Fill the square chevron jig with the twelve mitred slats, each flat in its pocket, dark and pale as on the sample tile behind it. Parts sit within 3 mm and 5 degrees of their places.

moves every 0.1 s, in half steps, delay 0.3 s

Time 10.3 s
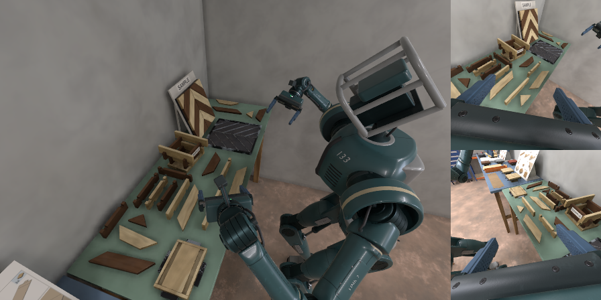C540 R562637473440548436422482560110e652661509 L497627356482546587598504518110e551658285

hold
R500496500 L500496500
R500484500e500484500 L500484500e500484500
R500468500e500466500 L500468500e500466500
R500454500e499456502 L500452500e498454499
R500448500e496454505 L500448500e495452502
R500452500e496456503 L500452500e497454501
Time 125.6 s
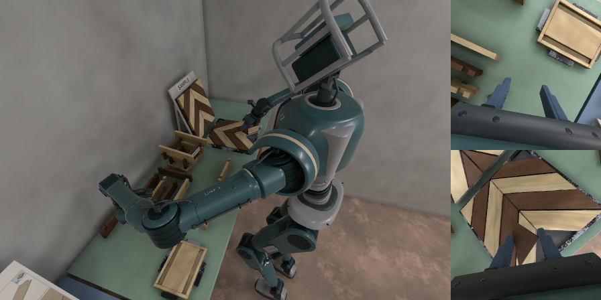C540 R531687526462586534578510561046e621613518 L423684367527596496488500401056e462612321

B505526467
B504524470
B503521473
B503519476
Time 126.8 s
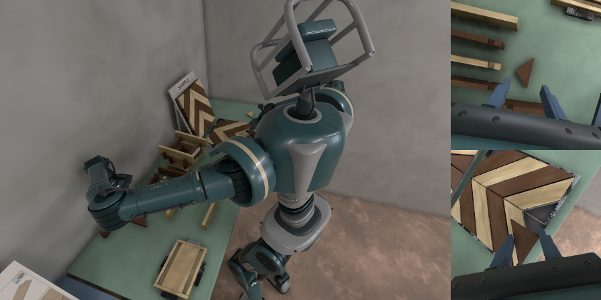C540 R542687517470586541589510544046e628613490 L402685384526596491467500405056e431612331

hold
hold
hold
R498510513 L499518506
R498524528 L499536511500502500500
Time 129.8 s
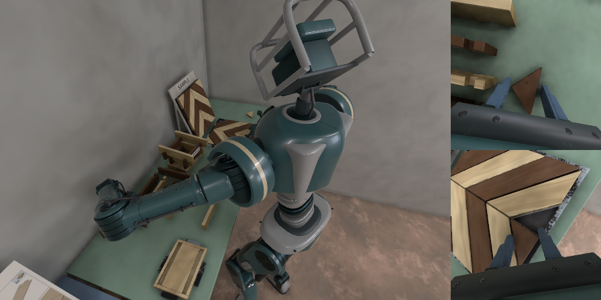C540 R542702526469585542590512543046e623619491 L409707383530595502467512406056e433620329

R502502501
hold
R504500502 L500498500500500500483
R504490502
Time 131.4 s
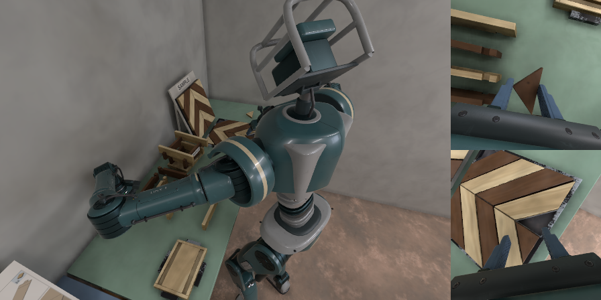C540 R542695526469585542590512543060e626616491 L409691382526596491467500406045e432614327

L512464488
L519442478
L527434471
L526446468
L521468475
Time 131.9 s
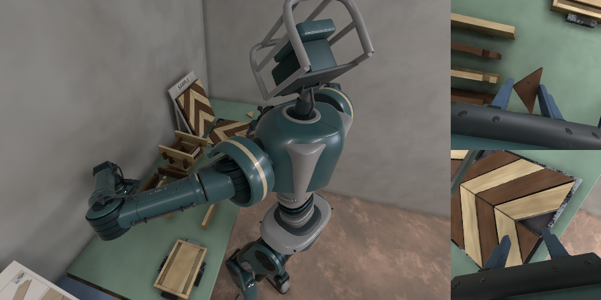C540 R542695526469585542590512542060e626616491 L411686381526596491467500406045e433611322

L512486488
L504496497
hold
hold
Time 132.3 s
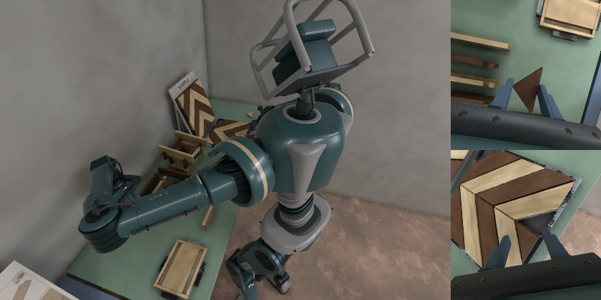C540 R542695526469585542590512543060e626616491 L416676375526596491467500406045e436608315

hold
B501498501
B501495502
B502491504
B504487505
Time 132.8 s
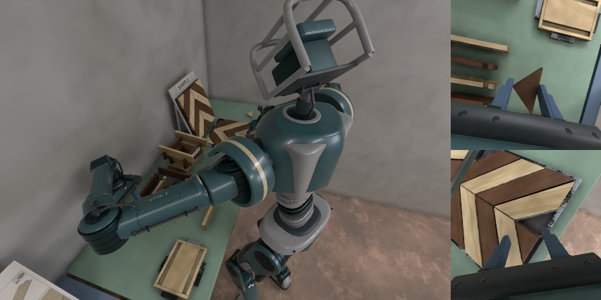C540 R542694526469585542590512543060e626616491 L416676375526596491467500405045e436608315

B506483507
B506479508
B507476510
B508474511
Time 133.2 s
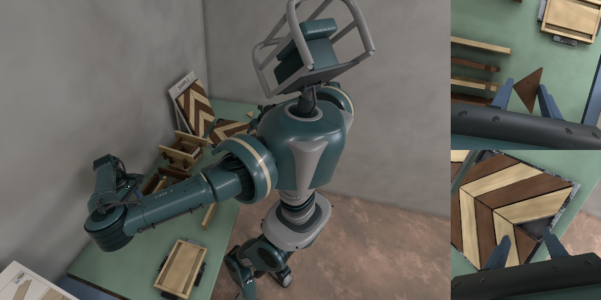C540 R543694530468585541589512544060e627616497 L419676377526596492469500405045e440608318

B509472512
B509469513
B510466514
B511464515
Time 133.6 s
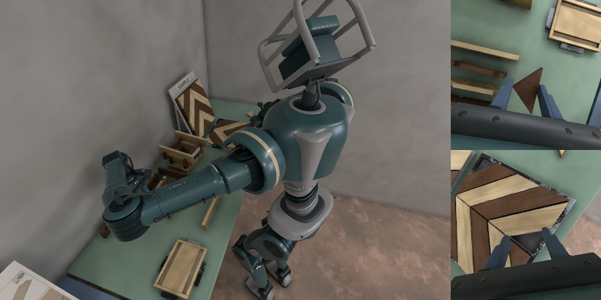C540 R544695539467585540588512547060e629616509 L425676383527596492472500404045e448608324

B512463516
B512462516
B512461516
B512461516
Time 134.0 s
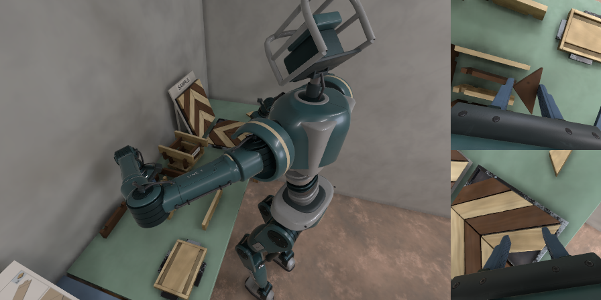C540 R545695552465585539585512550060e631616525 L433676390527596494476500403045e458608332

B512461516
L500500500 B512461516
B512462516
B511463516
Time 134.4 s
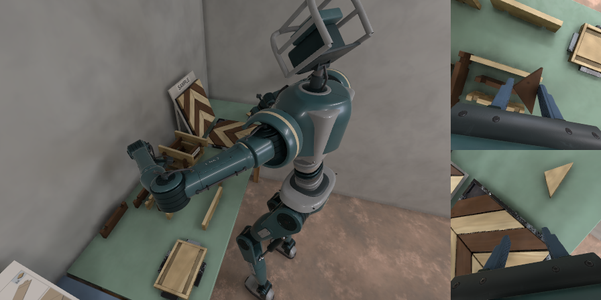C540 R545695566463585537583512555060e633616543 L441676399527596495481500402045e469608343

B511464515
B510466514
B510468513
B509471512
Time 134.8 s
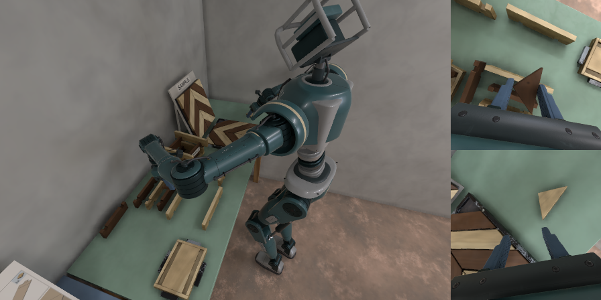C540 R545695580462585535580512558060e633616561 L449676408527596496485500401045e480608353

B508473511
B507477510
B506480509
B505483507
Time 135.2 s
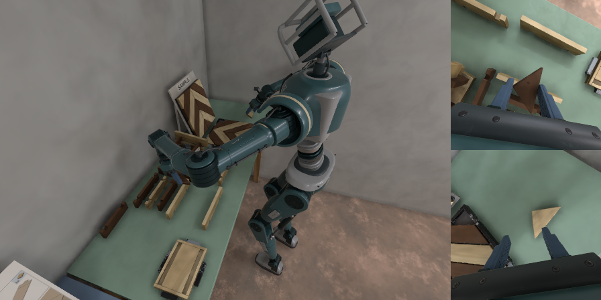C540 R544695591460585534578512561060e633616575 L454676416528596497489500401045e487608361

B504486505
B503490504
B502494503
hold
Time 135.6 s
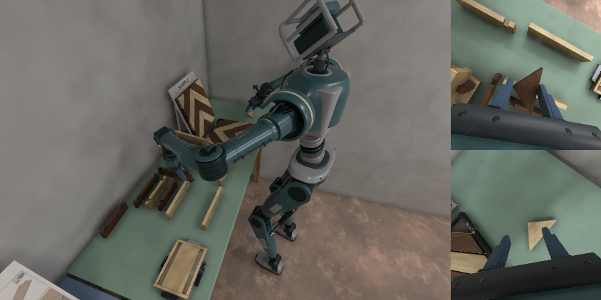C540 R544695597460585533577512563060e633616583 L458676420528596498491500400045e492608367

hold
R500500500500498500500 L502500501
R500500500500492500500 L517496510500498500500
R500498500501484498500 L530492521500494500500
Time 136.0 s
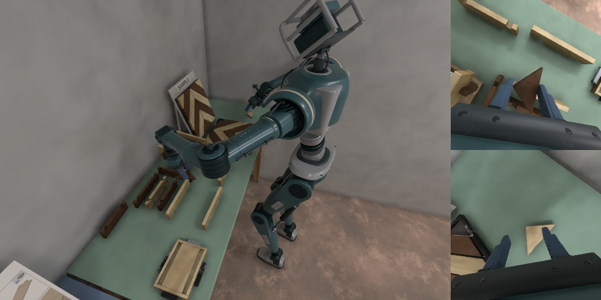C540 R544695598460585533576512563060e633616585 L458676421528596498492500400045e493608368

R499496497499474497500 L535492525500480500500
R499496497499466497500 L531496524498468499500
R498496499499462497500 L529500523498460499500
R498496499499460497500 L530500525500460500500
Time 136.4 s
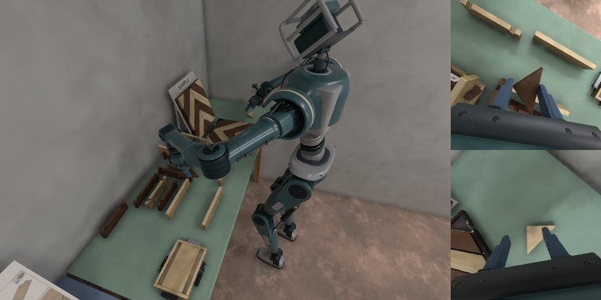C540 R543694598457586528569511572060e634615585 L463675424527596500498500400045e493607367

R500496500500460496500 L534500527500460500500
R499496502502462496500 L535502530499460497500
R499498502501462498500 L536504532499460497500
R501498503501460498500 L538504536500460500500
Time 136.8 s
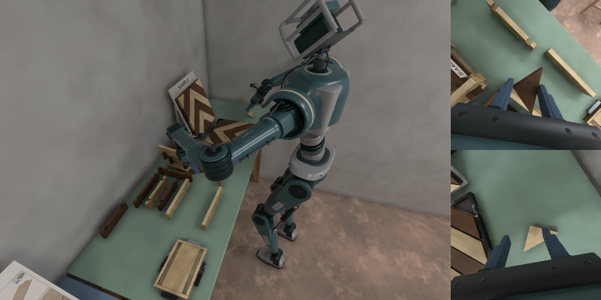C540 R543693598453587515546510588060e635613585 L470675430526596507527499404045e495607364

R501496503502460496500 L538502536500460500500
R501496503502460496500 L537502538498460499500
R500496504502460496500 L531504541499460497500
R500498504502462496500 L522506546501460498500
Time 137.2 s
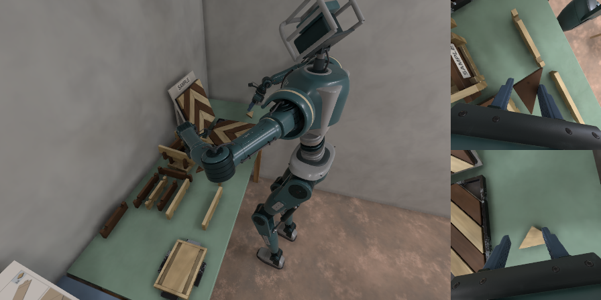C540 R543693598453588502520508598060e635612585 L478676437524596514554499416045e496607363

R500498504504462497500 L515506552501460498500
R502498505503460499500 L509506555498460499500
R503498508503460499500 L507506561498460499500
R503498508504462497500e479498503 L507506565500460500500e471512542
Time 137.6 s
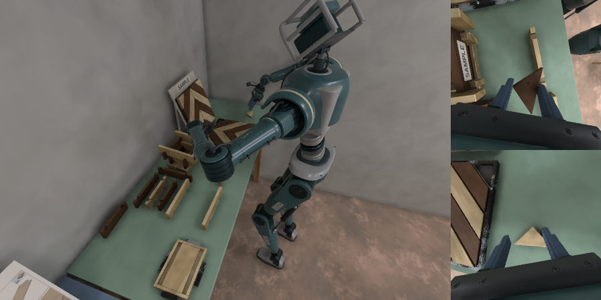C540 R543692599457590491493506600060e633613586 L483677447520596520576497435045e494609366

R502498505504462497500 L509508570501460498500e470510544
R503496508503462499500 L512508572501460498500
R503498508503462499500 L519508576498460499500
R503498508504462497500 L525508578498460499500
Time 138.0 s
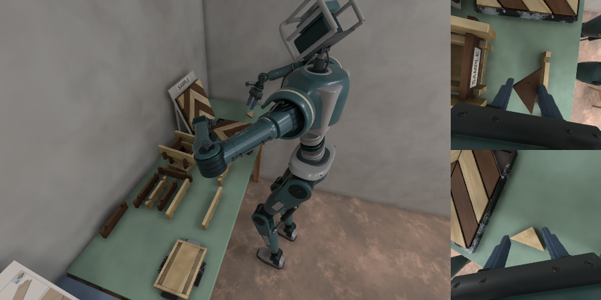C540 R544692601463591481465505593060e629613586 L484679460514596524592496460045e488612374

R504500506504460497500 L531508579501460498500
R504498506504462500500 L536508579501460498500
R504498506504462500500 L545508577501460498500
R504500506504462500500 L551508575500460500500
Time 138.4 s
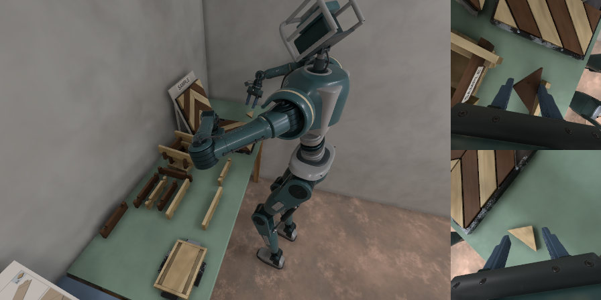C540 R545691602471592473440504580060e624615587 L489681477508596527599495488045e482617388

R502500505504462500500 L558510569500458500500
R504500506504462500500 L563510563501458498500
R502500505504462502500 L566510553501460498500
R503502504504462502500 L566510547501460498500
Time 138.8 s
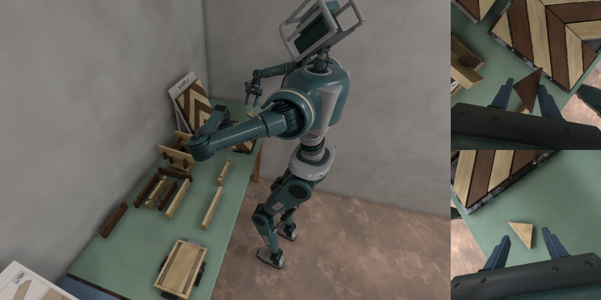C540 R545691603479593469420502560060e619616587 L500682493500596528598495518045e479624406

R503502504504464500500 L564510537501460498500e516530574
R503502504503468499500 L564510528501460498500e520528569
R502502501502478501500 L559510519501460498500
R500502500502486501500 L556512513501460498500
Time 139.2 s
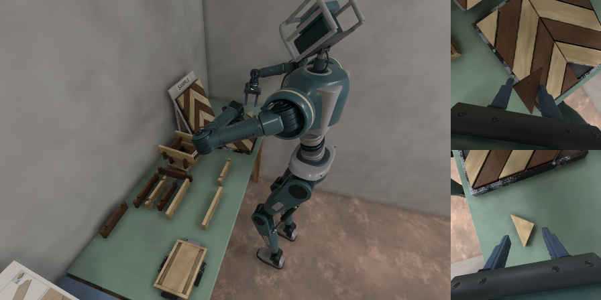C540 R546691604488594467407500536060e614617586 L514685503493596527589494546045e482631422

L549512508500460500500
R500500500 L544510505500460500500
R502500501500500500500 L536510508501460498500
L532510513501460498500
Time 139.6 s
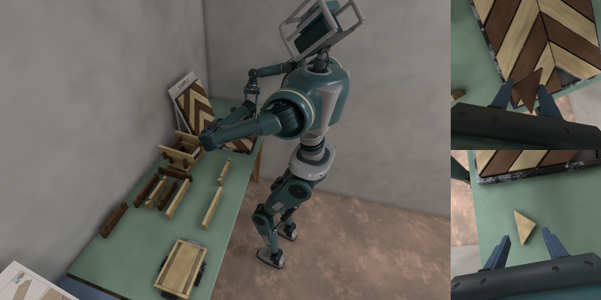C540 R546692605492594467403500524060e611617586 L526687506486596525572493569045e487638434

L527512522500460500500e531518546
L524512529500460500500e524498556
L520510536502460501500e518482560
L518510537503460499500e522484557
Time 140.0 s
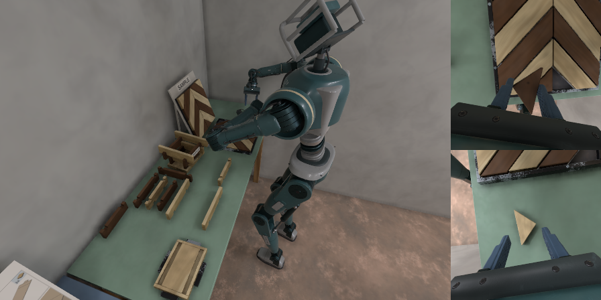C540 R546691605492594467403500524060e612617586 L533689509480596520548492587045e494644443

L517510535501460498500e523484553
L515510534501460498500e528490549
L515510534502460501500e530494543
L512510530502460501500e529490541
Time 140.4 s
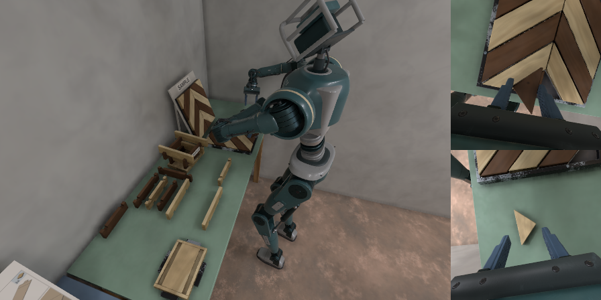C540 R546692605492594467403500524060e612617586 L537692517475596514520491598045e499641455

L511510527502460501500e528492535
L509510524503462499500
L508510521503462499500
L507508519502460501500
